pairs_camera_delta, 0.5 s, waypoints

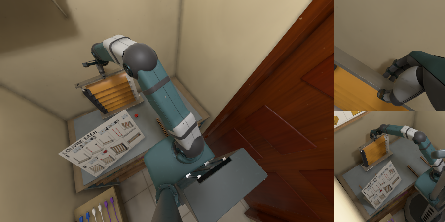R -424 -242 742, -17 60 78, -51 -74 45, 24, tips 15 27 124, 24 67 125, 7 67 125. Base. Camera 1695, 0 -51 -86

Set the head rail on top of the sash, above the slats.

position x=+3 y=+8 z=+13 rotation rx=+0.1 ry=+0.1 rz=+0.1 grip=-15 thumb thumb_x=+3 thumb_y=+24 thumb_z=-8 index index_x=-2 index_y=-12 index_z=-3 middle middle_x=-1 middle_y=-11 middle_z=-4 | base forward=+0 left=+0 turn_left=+0.0
